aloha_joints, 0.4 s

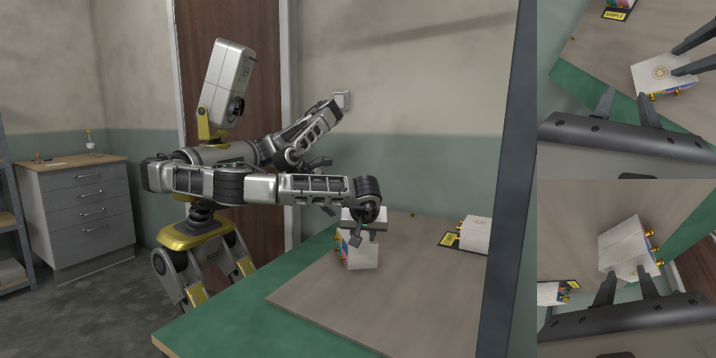R joints 91 3 -97 44 136 -76 99, 520 82 95, -27 60 -75, -91 -41 0, 36. L joints 121 14 -114 115 88 -100 104, 408 123 147, 41 54 -74, 30 -84 -45, 39. Torso joints 298. Base. Camera 844 -687 434, -63 75 -21, 77 64 -3
[2.108, 0.241, -1.986, 2.011, 1.541, -1.747, 1.819, 0.36, 1.582, 0.044, -1.699, 0.765, 2.378, -1.319, 1.736, 0.33, 0.298, 0.000, 0.000, 0.000]

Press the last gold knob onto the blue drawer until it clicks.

[2.216, 0.528, -2.071, 2.093, 1.533, -1.770, 1.213, 0.36, 1.564, 0.033, -1.714, 0.757, 2.362, -1.309, 1.731, 0.33, 0.297, 0.000, 0.000, 0.000]
